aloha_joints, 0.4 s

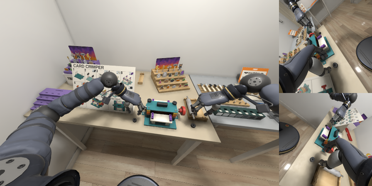R joints 76 58 -69 99 115 -78 -56, 486 -214 125, 1 1 -100, -8 100 1, 36, tips 15 21 125, 23 72 126, 6 72 125, -10 40 66, -21 39 60. L joints 53 50 -47 117 92 -77 -26, 433 128 94, -1 -2 -100, -12 99 -2, 37, tips 15 -21 125, 23 -73 125, 6 -72 125, -10 -40 66, -21 -39 59. Torso joints 653. Base. Camera 131 20 521, 72 18 -67, 25 -97 0
[0.927, 0.870, -0.825, 2.050, 1.602, -1.345, -0.451, 0.38, 0.015, -0.021, 0.125, 0.023, -0.073, 0.125, 0.006, -0.072, 0.125, -0.010, -0.040, 0.066, -0.021, -0.039, 0.059, 1.327, 1.017, -1.197, 1.727, 2.004, -1.363, -0.984, 0.38, 0.015, 0.021, 0.125, 0.023, 0.072, 0.126, 0.006, 0.072, 0.125, -0.010, 0.040, 0.066, -0.021, 0.039, 0.060, 0.653, 0.000, 0.000, 0.000]

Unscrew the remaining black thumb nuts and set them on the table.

[1.126, 0.650, -0.857, 1.776, 1.710, -1.536, -0.639, 0.32, 0.015, -0.024, 0.124, 0.023, -0.071, 0.125, 0.006, -0.071, 0.125, -0.010, -0.040, 0.065, -0.021, -0.039, 0.059, 1.411, 0.978, -1.265, 1.887, 1.673, -1.123, -0.228, 0.37, 0.015, 0.022, 0.125, 0.024, 0.072, 0.126, 0.006, 0.072, 0.125, -0.010, 0.040, 0.066, -0.021, 0.039, 0.060, 0.654, 0.000, 0.000, 0.000]
